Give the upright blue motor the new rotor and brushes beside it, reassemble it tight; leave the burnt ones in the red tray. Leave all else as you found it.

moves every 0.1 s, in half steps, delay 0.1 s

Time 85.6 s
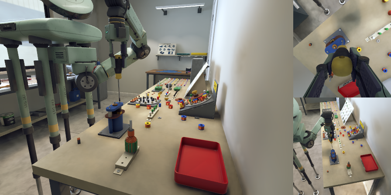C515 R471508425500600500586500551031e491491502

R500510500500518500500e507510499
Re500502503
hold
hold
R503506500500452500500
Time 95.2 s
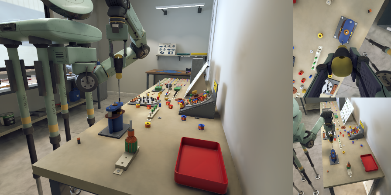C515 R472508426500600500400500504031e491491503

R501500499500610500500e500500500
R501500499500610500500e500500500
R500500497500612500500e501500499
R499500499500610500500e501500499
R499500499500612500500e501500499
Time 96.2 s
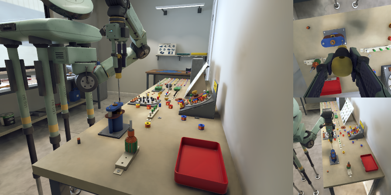C515 R472508425500600500554500584031e491491502

R499508499500576500500e504508499
R500514500500544500500e509514498
R500510500500518500500e507510499
Re503502500
hold
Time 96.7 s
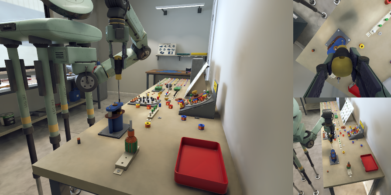C515 R471509425500600500592500540031e492492501

hold
R503504500500452500500
R503504500500404500500e440444544
R503504500501386499500e437444541
R503504500501384499500e465470521
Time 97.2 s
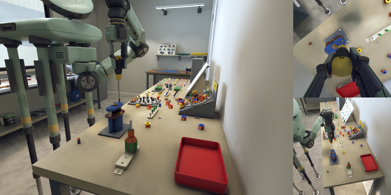C515 R472509425500600500573501568031e487487506

R503504500500384500500e493494507
R501504501500382500500e500500503
R501504501500384500500e494498505
R500504503500384500500e495500507
R500504503500382500500e501504504
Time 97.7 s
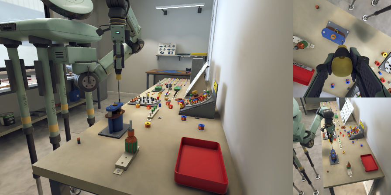C515 R472509426500600500475500597031e482482508

R500504503500382500500e497500506
R499504501500384500500e494498505
R499504501500382500500e498500504
R499504501500384500500e504504502
R499504501500384500500e506506500
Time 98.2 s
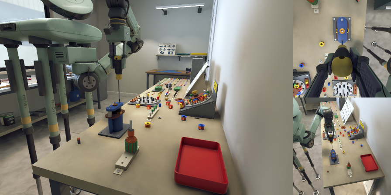C515 R472509426500600500403500523031e481482509

R497504500500386500500e503506500
R499504499500386500500e500502500
R499504499500382500500e494496503
R499504499499384499500e494496503
R497504497500382497500e499498501
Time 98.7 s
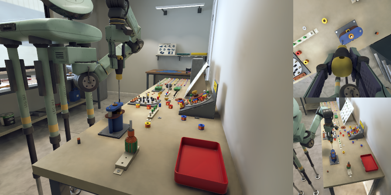C515 R471509426499600500433499426031e481482509

R497504497501386499500e503502497
R500504497500382500500e506504497
R500504497500388500500e504504499
R500504497500422500500e507506499
R501502499500456500500
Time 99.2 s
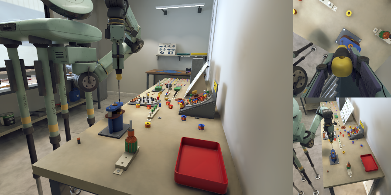C515 R471509426500600500533500406031e481482509

R500496500500494500500
R500490500499528499500e523518487
R501490501499566499500e538532476
R501496501500596500500e548544467
R500500503500608500500e538538474
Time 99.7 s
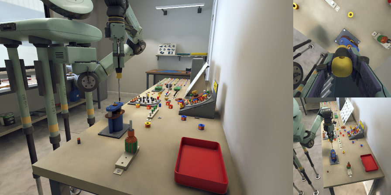C515 R471508426500600499526499403031e486486506

R501500501501608499500e515514489
R501500501501610499500e501500499
R501500501500612500500e499498501
R504500502500612500500e497500503
R504498502500608500500e499500501
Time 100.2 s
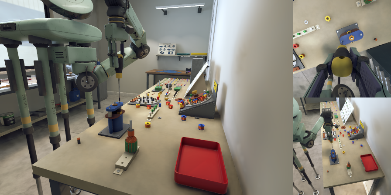C515 R471508426500600500429500429031e491490503

R503498500500612500500e499498501
R501500499500612500500e500498500
R501500499500610500500e499498499
R501500499500612500500e499500499
R501500499500610500500e500500497
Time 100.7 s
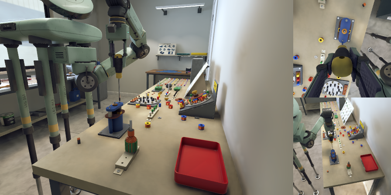C515 R472508426500600500403500525031e491490503

R500500497500612500500e500498497
R500500497500610500500e500498497
R500500497500612500500e500498497
R500500497500608500500e502500496
R499500496500608500500e502500496
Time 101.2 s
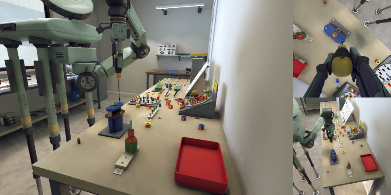C515 R472508426500600500474500597031e491490502

R497500497500610500500e501500499
R497498500500612500500e500498500
R497498500500610500500e501500499
R499500499500606500500e501502499
R499508499500574500500e504508499
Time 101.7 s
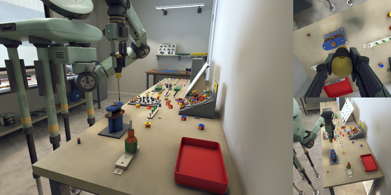C515 R471507425500600500571500571031e491490501

R499514501500540500500e507512499
R500510500500518500500e507510499
hold
hold
R501504501500452500500
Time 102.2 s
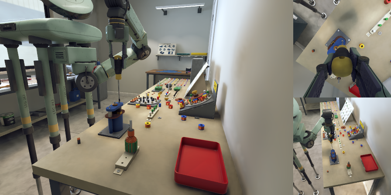C515 R471509425500600500592500539031e492492501

R503504500500404500500e441444545
R503506500500384500500e437442544
R501506501501384499500e466472520
R503504500501382499500e493494507
R501504501500384500500e500502503
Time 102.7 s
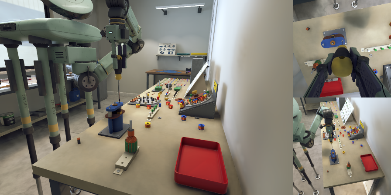C515 R472509425500600500538500593031e482483508

R501504501500384500500e495498507
R500504503500384500500e495500507
R500504503500384500500e501504504
R500504503500384500500e497502506
R500504503500384500500e494498505
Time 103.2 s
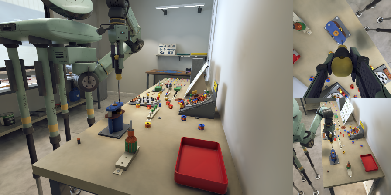C515 R472509426500600500436500577031e482482509

R499504501500384500500e498500504
R499504501500384500500e504504502
R497504500500384500500e506506500
R497504500500384500500e503504500
R499504499500384500500e500502500
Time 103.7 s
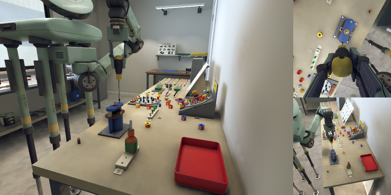C515 R471509427500600500402500480031e481482509

R499504499500382500500e494496503
R499504499500382500500e496496504
R497504497499386499500e500500500
R497504497500384497500e503502497
R500504497500384500500e506504497
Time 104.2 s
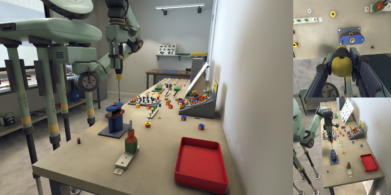C515 R471509426500600500471500404031e481482509

R500504497500390500500e504504499
R500504497500418500500e506506497
R500504497499454499500
R501496499500496500500
R501490501500528500500e523518487
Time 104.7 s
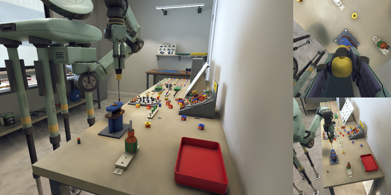C515 R470509426500600500549500413031e481482509

R501492501499566499500e538534479
R501496501500596500500e548544470
R500498503500606500500e538536474
R501500501500610500500e516516488
R501500501501608499500e501502501
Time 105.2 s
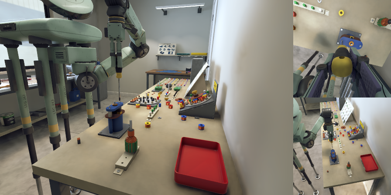C515 R471507426500600499485499401031e490490503

R501500501500610500500e499498501
R501500501500612500500e497498503
R504500502500610500500e497498503
R503498500500608500500e499498501
R503498500500610500500e500500500
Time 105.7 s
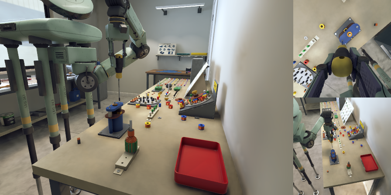C515 R471508426500600500407500463031e490490503

R501500499500612500500e500500500
R501500499500612500500e499498499
R501500499500610500500e500498497
R503500497500610500500e500500497
R502500496500612500500e500498497
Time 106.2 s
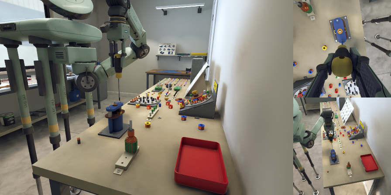C515 R472507426500600500421500562031e490490503

R500500497500612500500e500498497
R497500497500612500500e501500499
R497500497500610500500e502500496
R499498499500610500500e502500496
R499498499500610500500e501500499
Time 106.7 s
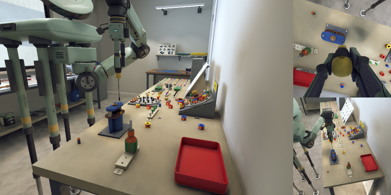C515 R472508425500600500515500599031e491490502

R499500499500610500500e501500499
R497502497500606500500e501500499
R497508500500574500500e504508499
R499512501500542500500e507512499
R500510500500518500500e506510500
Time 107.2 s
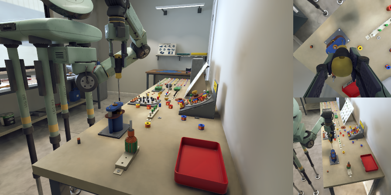C515 R471508425500600500588500547031e492491501

hold
hold
R500504500500500500500
R500504500500492500500
R503504500500452500500
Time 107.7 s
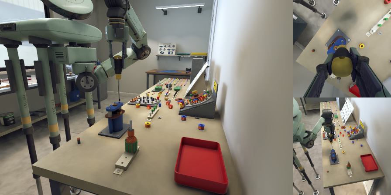C515 R471509425500600500592500539031e492492501

R503504500500408500500e444446542
R503504500500386500500e438444542
R501504501501384499500e466472522
R503504500500384500500e493496507
R503504503500384500500e500502503
